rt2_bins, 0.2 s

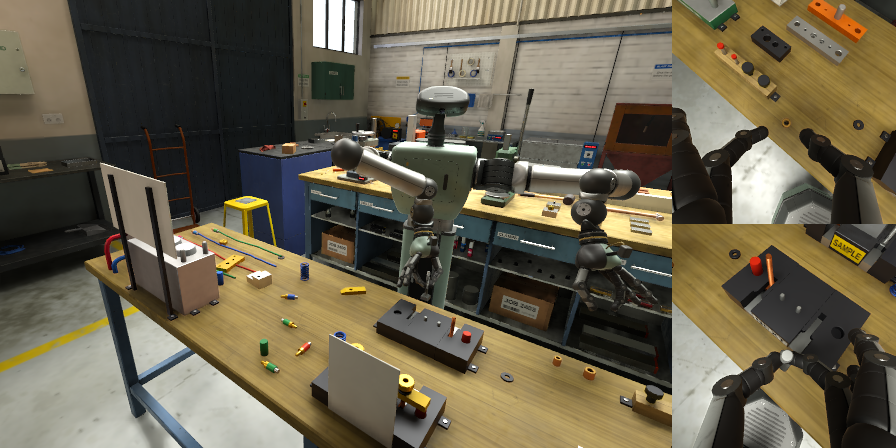R 453 71 109, 56 24 -79, 49 -87 8, 3, tips 0 -10 144, 23 78 145, 0 10 146, -23 83 143. L 524 495 190, 53 21 -82, 37 -93 0, 35, tips 0 27 145, 23 -102 129, 0 -26 146, -23 -102 129. Base. Camera 1442 155 655, -87 -35 -35, -38 93 2

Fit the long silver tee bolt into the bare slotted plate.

0 127 128 120 128 128 128 255 128 128 128 128 128 128 128 128 128 128 128 128 128 128 128 128 128 128 183 128 128 128 128 128 128 128 128 128 128 128 128 128 128 128
